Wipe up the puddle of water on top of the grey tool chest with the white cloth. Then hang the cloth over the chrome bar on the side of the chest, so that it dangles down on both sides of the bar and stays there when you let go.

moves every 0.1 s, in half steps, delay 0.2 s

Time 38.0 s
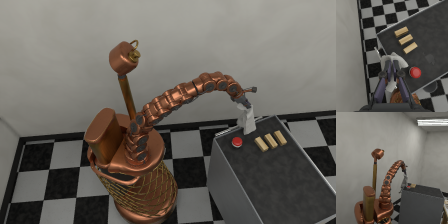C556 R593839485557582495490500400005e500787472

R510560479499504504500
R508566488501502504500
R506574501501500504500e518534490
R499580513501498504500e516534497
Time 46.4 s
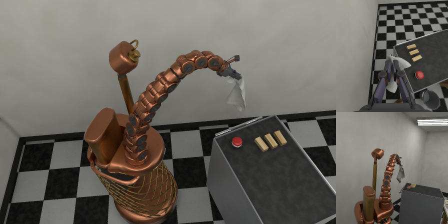C556 R575798509574567505507500400005e477771480

hold
hold
hold
hold
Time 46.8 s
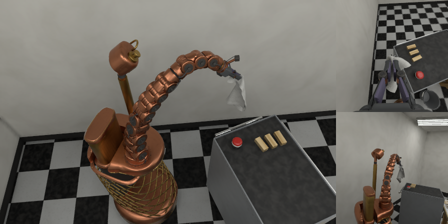C556 R575798509574567505507500400005e477771480

hold
hold
hold
hold
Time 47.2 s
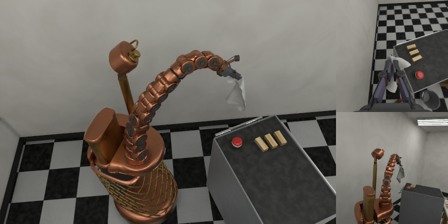C556 R575798509574567505507500400005e477771480

hold
hold
hold
hold
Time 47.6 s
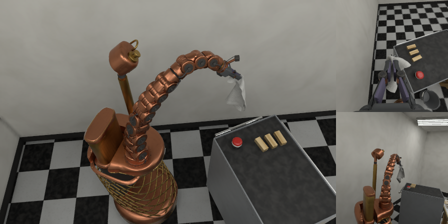C556 R575798509574567505507500400005e477771480

hold
hold
hold
hold
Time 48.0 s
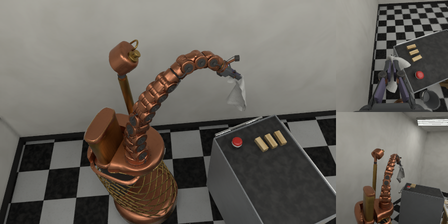C556 R575798509574567505507500400005e477771480

R505514487499502504500
R512528473500504508500
R516536464501506512500
R514534464501506512500
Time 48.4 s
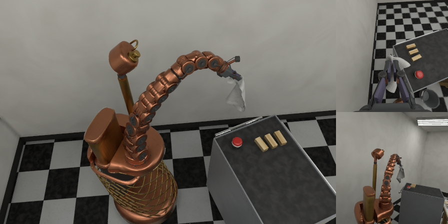C556 R577801507572569504505500400005e479772479

R515536468499506513500
R516538470498506511500
R516538470498506511500
R513538468500506510500e527520494
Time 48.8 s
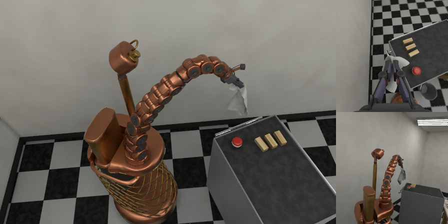C556 R580808500566575501501500400005e485775478

R512540471500506510500e528524496
R510540473500506510500
R509540477500506510500
R511544477500506510500
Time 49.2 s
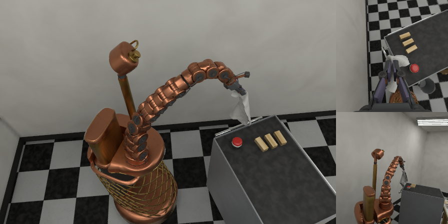C556 R583817494560580498497500400005e490779476

R510544479500504510500
R512544479500504510500
R511542477500504510500
R508536482500504508500
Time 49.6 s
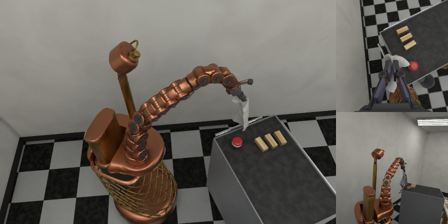C556 R585826489554584497494500400005e495783475

R503520487
R499506496500502502500
hold
hold
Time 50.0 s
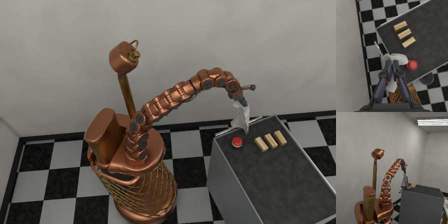C556 R586831486550586496492500400005e498785474

hold
hold
hold
hold
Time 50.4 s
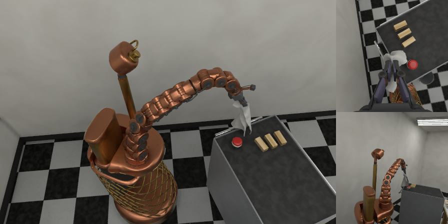C556 R586831487550586496492500400005e498785475

hold
hold
hold
hold
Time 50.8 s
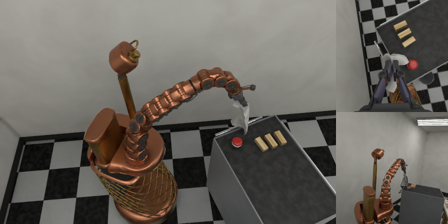C556 R586831487550586496492500400005e498785475

hold
hold
hold
hold
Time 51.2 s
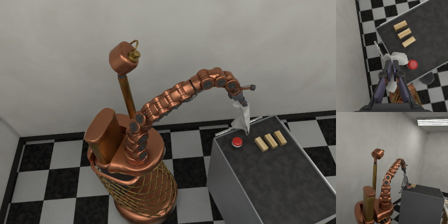C556 R586831487550586496492500400005e498785475

hold
hold
hold
R506520488500502500500
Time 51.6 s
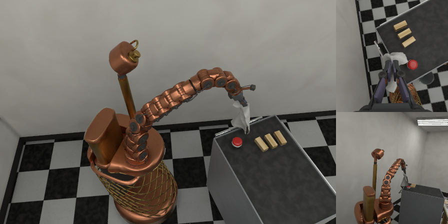C556 R586831487550586496492500400005e498785475

R510540481500504498500
R513550477
R512544479501504496500
R510550479
